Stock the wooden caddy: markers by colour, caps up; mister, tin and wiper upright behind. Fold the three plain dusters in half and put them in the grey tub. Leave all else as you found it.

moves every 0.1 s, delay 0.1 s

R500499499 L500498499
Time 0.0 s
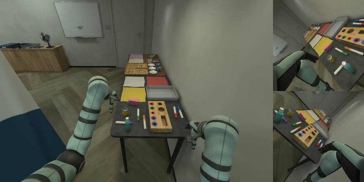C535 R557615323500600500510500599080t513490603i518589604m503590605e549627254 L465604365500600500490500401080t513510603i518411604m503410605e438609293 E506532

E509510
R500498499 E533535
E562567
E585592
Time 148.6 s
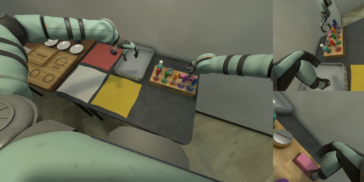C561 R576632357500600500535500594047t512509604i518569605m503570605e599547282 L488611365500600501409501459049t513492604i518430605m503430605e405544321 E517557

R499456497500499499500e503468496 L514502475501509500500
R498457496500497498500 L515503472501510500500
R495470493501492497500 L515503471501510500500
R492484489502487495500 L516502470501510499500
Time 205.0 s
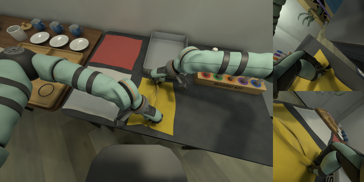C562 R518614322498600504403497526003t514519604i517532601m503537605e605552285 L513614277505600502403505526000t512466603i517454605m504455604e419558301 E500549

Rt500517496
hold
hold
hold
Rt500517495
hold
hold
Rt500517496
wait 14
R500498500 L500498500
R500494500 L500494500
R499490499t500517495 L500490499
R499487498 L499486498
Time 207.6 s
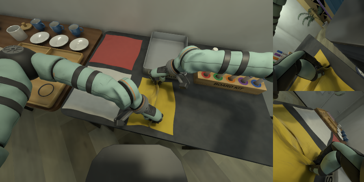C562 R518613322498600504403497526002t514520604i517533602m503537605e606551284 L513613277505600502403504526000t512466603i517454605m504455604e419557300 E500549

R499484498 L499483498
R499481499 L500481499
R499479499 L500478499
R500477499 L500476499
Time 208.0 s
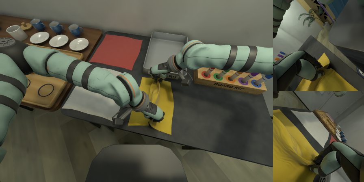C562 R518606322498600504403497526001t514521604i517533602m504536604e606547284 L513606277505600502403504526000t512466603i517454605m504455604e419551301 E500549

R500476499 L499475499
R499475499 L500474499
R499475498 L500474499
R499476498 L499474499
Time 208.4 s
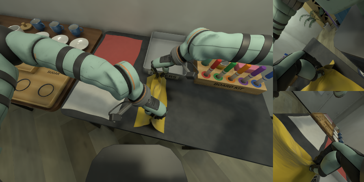C562 R518596322498600504403497526001t514521604i517533602m504536604e607542284 L513595277505600502403505526000t512466603i517454605m504455604e419542301 E500549

R499477499 L499476499
R499479499 L500478500
R499481499 L500480500
R500482499 L500481499
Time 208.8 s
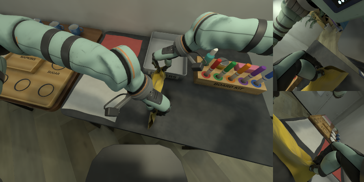C562 R518587321498600504403497526001t514521604i517533602m504536604e607537283 L513585277505600502403505526000t512466603i517454605m504455604e418534301 E500549

R500483499 L500483499
R499485499 L499485499
R499487499 L499486499
R499488499 L499487499
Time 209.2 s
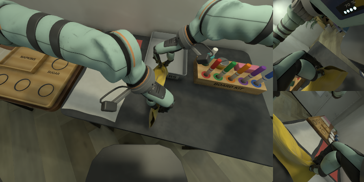C562 R518580321498600504403497526001t514521604i517533602m504536604e607533282 L513578277505600502403505526000t512466603i517454605m504455604e418529300 E500549

R499489499 L500490499
R499491499 L500492499
L500494499
hold
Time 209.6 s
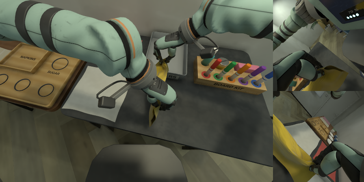C562 R518576321498600504403497526001t514521604i517533602m504536604e607531282 L513574277505600502403504526000t512466603i517454605m504455604e418526299 E500549

hold
hold
hold
hold
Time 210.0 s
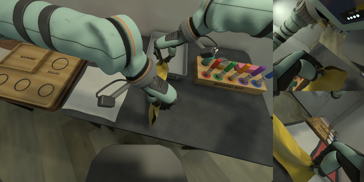C562 R518575321498600504403497526001t514521604i517533602m504536604e607531282 L513573277505600502403505526000t512466603i517454605m504455604e418526299 E500549

hold
hold
hold
hold
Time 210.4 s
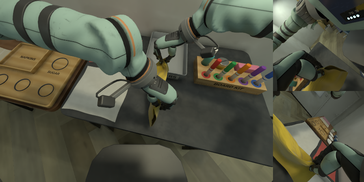C562 R518575321498600504403497526001t514521604i517533602m504536604e607531282 L513573277505600502403505526000t512466603i517454605m504455604e418526299 E500549

hold
hold
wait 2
R500498499
R501496501500500499500 L500496501
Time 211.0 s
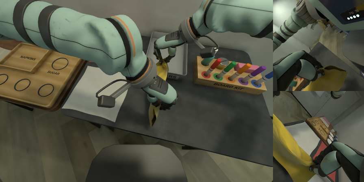C562 R518575321498600504403497526001t514521604i517533602m504536604e607531282 L513573277505600502403505526000t512466603i517454605m504455604e418526299 E500549

R503493503501499498500 L502493503501499501500
R504491506502498498500 L504491506502498502500
R507489509503498498500 L506490509502498503500
R509490514504499498500 L508490514502498502500
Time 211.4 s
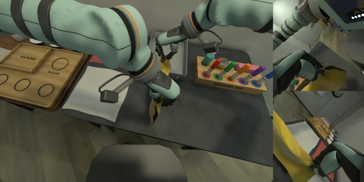C562 R520573324500600506403499524001t514521604i517533602m504536604e607530282 L514570280503600504403502524000t512466603i517454605m504455604e419524299 E500549

R511492518504499498500 L510492518502499501500
R513495523504499498500 L512495523502499500500
R514498527505500499500e498501502 L514498528
R515499530506500499500e497502503 L515499530502500499500
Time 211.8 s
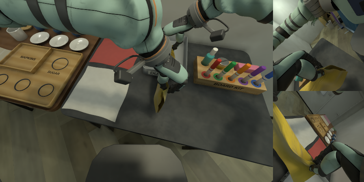C562 R525571332503599511402500522001t514521604i517533602m504536604e606530282 L518568288501600506403500522000t512466603i517454605m504455604e423522300 E500549

R517498531506500498500e496506505 L516499531
R517498531506501498500 L516499532502500499500
R517499531506501499500 L516499533503500499500
R517499531505500499500 L516498532
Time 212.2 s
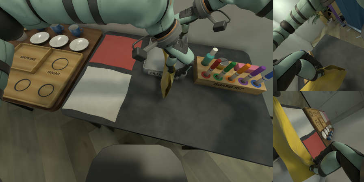C562 R533571348505598520403500523001t514521604i517533602m504536604e605532284 L527568304502600508403500523000t512466603i517454605m504455604e430527302 E500549

R516498531505500498500 L516498532
R516498531506500498500 L516499532503500499500
R517499532507500499500 L516499532
R517499531506501499500 L516498532503499499500
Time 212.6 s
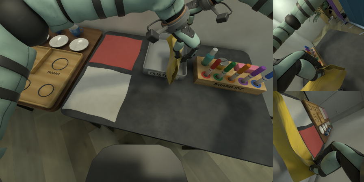C562 R540571361506596526402500522001t514521604i517533602m504536604e602535287 L533568317502600509403500523000t512466603i517454605m504455604e440530303 E500549

R516499531506501498500 L516498532
R515498529506500498500 L515498530503500499500
R514499526505500498500 L514500527
R511502522505501499500 L512502523503500500500
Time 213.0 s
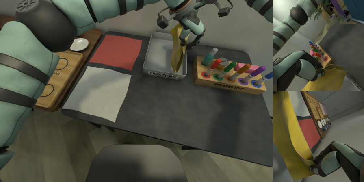C562 R549571377508594534402500522001t514521604i517533602m504536604e596538291 L541569333503599512403500523000t512466603i517454605m504455604e452533302 E500549

R509504518504501499500 L510504518503499500500
R508505514503500499500 L508506514
R506505510503500499500 L506505511502500499500
R504504506 L504504507
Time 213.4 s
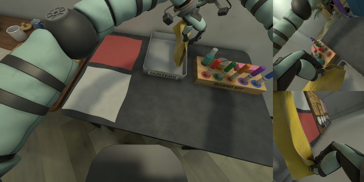C562 R553573385508592538402500522001t514521604i517533602m504536604e590541295 L546571341503599513403500523000t512466603i517454605m504455604e464536299 E500549

R502502503 L502502503
R500499501501500499500 L500500500
hold
hold
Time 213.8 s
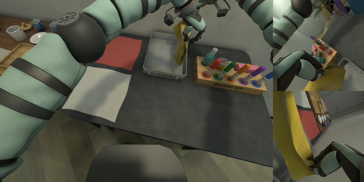C562 R555575387509591539403500522001t514521604i517533602m504536604e588542296 L547573343503599515403500523000t512466603i517454605m504455604e469537297 E500549

hold
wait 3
L497497497
hold
hold
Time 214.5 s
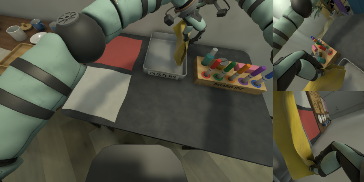C562 R555575387509591539403500522001t514521604i517533602m504536604e588542296 L547573343503599515403500523000t512466603i517454605m504455604e469536297 E500549

hold
hold
R499500497500500499500 L499500498
R499501497500500497500 L499502497
R499502498499500495500 L499503497
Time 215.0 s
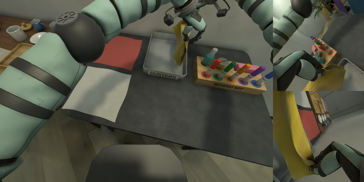C562 R555575387510591539403501522001t514521604i517533602m504536604e588542296 L547573343503599515403500523000t512466603i517454605m504455604e469537297 E500549

R498504498498500493500 L500504498
R498505498498500492500 L500506498
R499506498499500492500e489496506 L500507497
R499506498498500492500 L500507497
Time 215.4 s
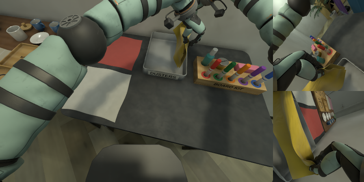C562 R555578387517591538403509522001t514521604i517533602m504536604e586541297 L548575343503599515403500523000t512466603i517454605m504455604e469538297 E500549

R499506498498500491500 L500506497
R498507498498500491500 L500506497
R499506498498500491500 L500507498
R498506498498500491500 L500507498
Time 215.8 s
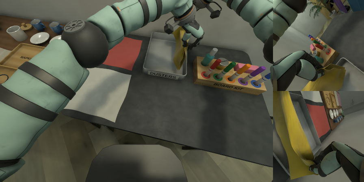C562 R555581387529589535405522522001t514521604i517533602m504536604e582540299 L549579343503599515403500523000t512466603i517454605m504455604e470540297 E500549

R499506498499500491500 L501507497
R499505497499500492500 L501506497
R499503497499500494500 L500504497
R499502498499500496500 L499502498
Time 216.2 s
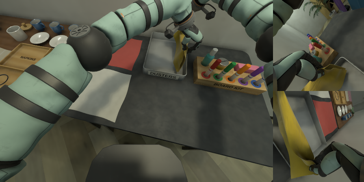C562 R556585387541585532409536521001t514521604i517533602m504536604e578540300 L550583343503599515403500523000t512466603i517454605m504455604e472542296 E500549

R498501498499500497500 L498501498
R499500498500501498500
hold
hold
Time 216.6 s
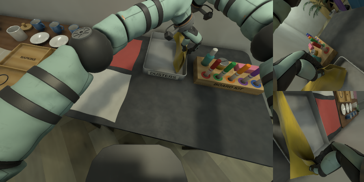C562 R556587387545584531411541521001t514521604i517533602m504536604e576540301 L550584343503599515403500523000t512466603i517454605m504455604e472543296 E500549

hold
hold
hold
R499501497 L499502497
R499504497 L499506497
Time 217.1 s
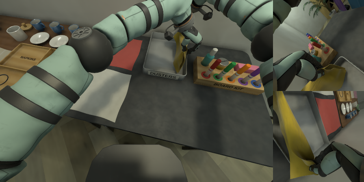C562 R556587387545583531411541521001t514521604i517533602m504536604e576540301 L550585343503599515403500523000t512466603i517454605m504455604e472543296 E500549

R498506498 L497508498
R495507499 L494509498
R491506500501499501500 L490507500
R487504500 L486504501e489502505
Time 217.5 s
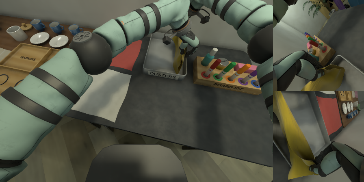C562 R555590387545584531411540521001t514521604i517533602m504536604e575542301 L549589343503599515403500523000t512466603i517454605m504455604e471545296 E500549

R485503500501500501500 L484503501499500500500e488501505
R485503500502500502500 L484502501
R486504500502499503500 L485503501499500500500
R487504501502499503500 L486505501
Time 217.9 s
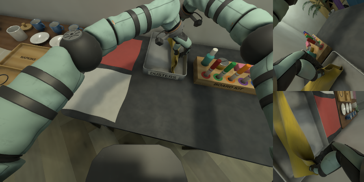C562 R549593389543584533410537521001t514521604i517533602m504536604e573543301 L543591344503599514403500523000t512466603i517454605m504455604e465546299 E500549

R487504501502500503500 L486506501499500501500
R487504500502500503500 L486506501
R488504499503499504500 L486506501499500500500
R488504499503499504500 L487506501
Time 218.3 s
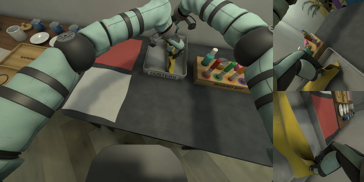C562 R544595390539585535408533521001t514521604i517533602m504536604e570546302 L538594346503599513403500523000t512466603i517454605m504455604e459548300 E500549

R491502500502500503500 L489504500
R493501499502500502500 L492502499
R496500498 L495500499
hold
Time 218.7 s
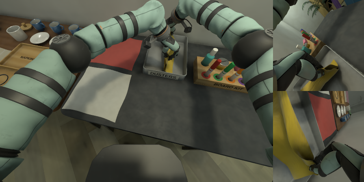C562 R540597391534585539406528522001t514521604i517533602m504536604e570548302 L534597346503599512403500523000t512466603i517454605m504455604e456550301 E500549

hold
hold
hold
R496498498 L498499499
R492499499500500501500 L496501499499500500500
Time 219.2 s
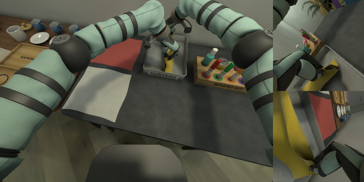C562 R539597391534585539406528522001t514521604i517533602m504536604e570548302 L534597347503599512403500523000t512466603i517454605m504455604e455550301 E500549

R489500500 L494502500
R487500500501500501500 L493503500
R486500500 L492503500
R487500500501500501500 L492503500
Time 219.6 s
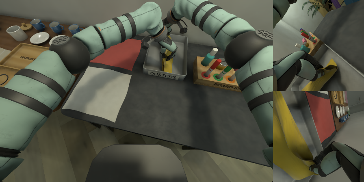C562 R535598392533586539406526522001t514521604i517533602m504536604e566548302 L532599347503599511403500523000t512466603i517454605m504455604e455551301 E500549

R486499500 L493503500499500500500
R487499500502500501500 L493503500
R490499499 L494502500
R493499498 L496501499
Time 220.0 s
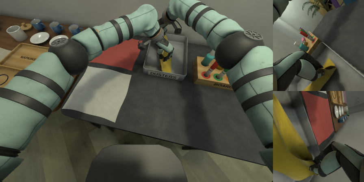C562 R529599393532586541406524522001t514521604i517533602m504536604e561549303 L529601348503599510403500523000t512466603i517454605m504455604e453553302 E500549

R496498498
hold
hold
hold
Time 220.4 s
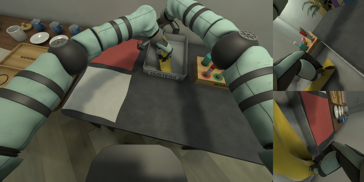C562 R528599394532586541406524522001t514521604i517533602m504536604e558549303 L529601348503599510403500523000t512466603i517454605m504455604e452553302 E500549

hold
hold
R501498495
hold
hold
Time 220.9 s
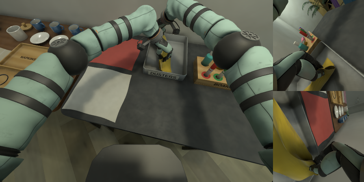C562 R528599393532586541406524522001t514521604i517533602m504536604e559549303 L529601348503599510403500523000t512466603i517454605m504455604e452553302 E500549

hold
hold
R501495496 L499495498
R503491496 L500491498
R505486496499500500500 L501487497
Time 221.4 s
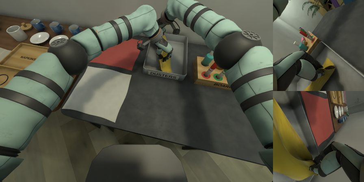C562 R528599393532586541406524522001t514521604i517533602m504536604e560549303 L529601348503599510403500523000t512466603i517454605m504455604e452553302 E500549

R507483496 L502483496501500500500
R508480495499500500500 L503479496
R510477495499500500500 L503477495
R512476495498500501500e504487500 L504475495501500500500e504485500
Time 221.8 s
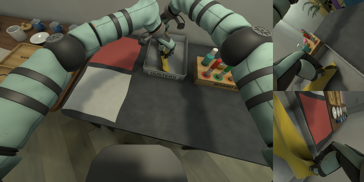C562 R531592393532586540406524522001t514521604i517533602m504536604e563546303 L530594348503599511403500523000t512466603i517454605m504455604e452550302 E500549

R515477494e505486499 L506475495e506484500
R519480493498501499500e507491499 L509477494
R523485492497501498500e507494499 L512480494501500500500
R525489492497501497500 L513484494
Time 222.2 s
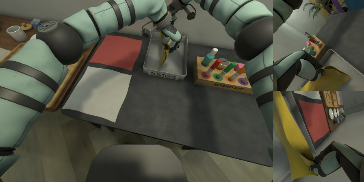C562 R538583391532587537406525522001t514521604i517533602m504536604e568540302 L533584346503599512403500523000t512466603i517454605m504455604e454543302 E500549

R526490492497501497500 L514484494501500499500
R526491491497501497500 L513486495
R526493490497500497500 L513488495
R526495490497500498500 L511492497501500500500
